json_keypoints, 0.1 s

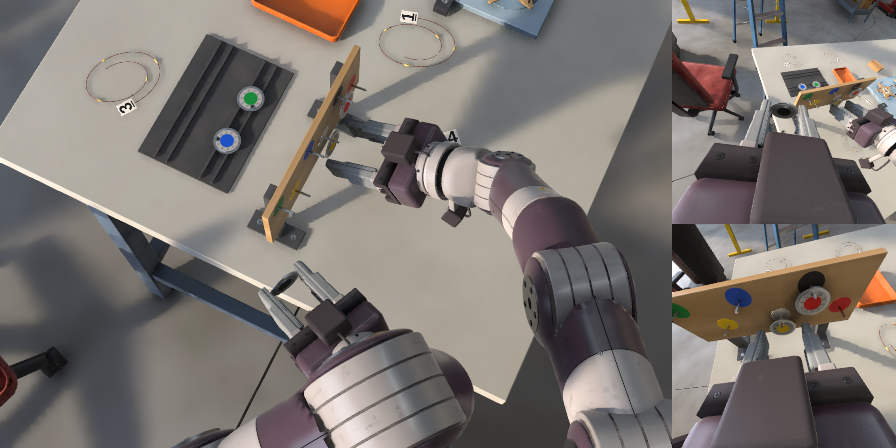R 540 154 953, 21 85 -47, 97 -24 0, 49. L 315 177 1088, 56 69 -47, 77 -63 -1, 37. Base. Camera 70 77 2160, 29 6 -95, 20 -98 0
{"right": {"points": [513.8, 51.7, 1010.1, 506.1, 162.5, 953.2, 573.0, 145.7, 953.1]}, "left": {"points": [248.6, 95.0, 1144.2, 337.5, 159.2, 1087.7, 293.4, 195.3, 1088.1]}, "base": [0.0, 0.0, 0.000]}

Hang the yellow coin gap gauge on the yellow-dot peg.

{"right": {"points": [516.5, 62.6, 1006.0, 509.0, 173.4, 948.9, 575.9, 156.4, 948.9]}, "left": {"points": [249.0, 94.7, 1143.6, 333.5, 162.4, 1087.0, 298.1, 191.5, 1087.4]}}
